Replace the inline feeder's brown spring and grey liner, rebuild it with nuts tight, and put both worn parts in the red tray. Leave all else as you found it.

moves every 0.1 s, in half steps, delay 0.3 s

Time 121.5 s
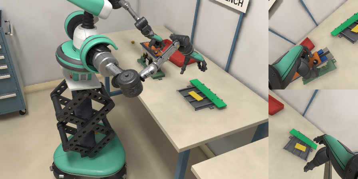C536 R581669534500600500591500540096t515488623i521606624m504606625r487607622l472604602e500647468 L540680605500600500409500459017t517476606i517431607m506456574r490460566l478461559e472617667

L499510498
L499510498
L498510501
L498512501
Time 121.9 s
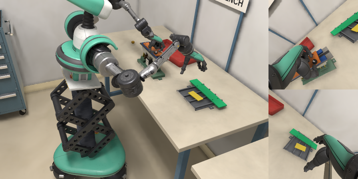C536 R581669534500600500591500540096t515488623i521606624m504606625r487607622l472604602e500647468 L540682605500600500409500459018t517476606i517431607m506456574r490460566l478461559e473618667

L500510500
L500500500
hold
L500498500i499500502
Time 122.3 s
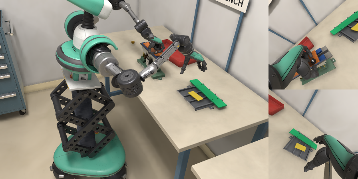C536 R581669534500600500591500540096t515488623i521606624m504606625r487607622l472604602e500647468 L540683605500600500409500459018t517476606i517431607m506456574r490460566l478461559e473619667

hold
hold
Li500499501m500500501
Lt500499500i500501501
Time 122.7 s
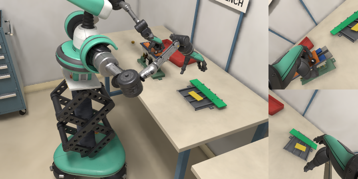C536 R581669534500600500591500540096t515488623i521606624m504606625r487607622l472604602e500647468 L540683605500600500409500459017t517476606i517431607m506456574r490460566l478461559e473619667

Lt501495500i501505500
hold
Lt501496500i501505500
Lt500498500i499499500
Lt500498500i499498500
Lt500502500i500501500
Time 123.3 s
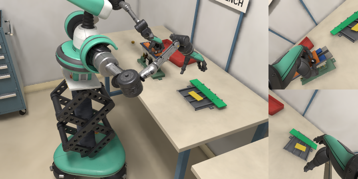C536 R581669534500600500591500540096t515488623i521606624m504606625r487607622l472604602e500647468 L540683605500600500409500459011t517472607i518435608m506457575r490460566l478461559e473619667

Lt500500499i501504499m500500498r500499498l500500499
Lt500499499i501506499m500500497r500500497l501500497
Lt500497499m500500497r500500497
Lt500497499i500504499m500500497r500500497
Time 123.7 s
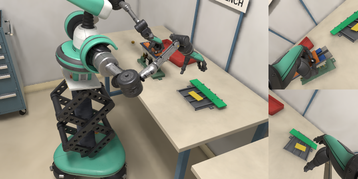C536 R581669534500600500591500540096t515488623i521606624m504606625r487607622l472604602e500647468 L540683604500600500409500459010t517471607i518436607m506456575r490460566l478461559e473619667

Lt500497499m500500497r500500497l500500498
L500502500i500504499m500500497r500500497l500500498
Lt501497499m500500497r500500497l500500498
L500504500m500500497l500499498
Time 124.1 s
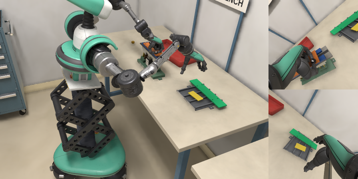C536 R581669534500600500591500540096t515488623i521606624m504606625r487607622l472604602e500647468 L540683605500600500409500459007t517470606i518439607m506456570r490460562l479461556e473619667

Lt500498499i501504499m500500497r500499498
L500502500
hold
Lm500499499r499499499l500499499
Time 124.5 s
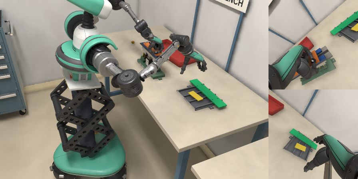C536 R581669534500600500591500540096t515488623i521606624m504606625r487607622l472604602e500647468 L540683605500600500409500459007t518469606i518439607m506456567r490460559l479460553e473619667

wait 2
L500486500
L500472500
L500458500
L498456505
L497458531
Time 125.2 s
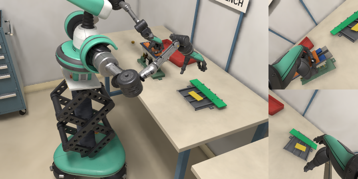C536 R581669534500600500591500540096t515488623i521606624m504606625r487607622l472604602e500647468 L539683605500600500409500459007t518469606i518439608m506455564r490459558l478459552e473619667

L493464562e461490544
L490478593e447500564
L487490609e439510571
L487500616e433518574
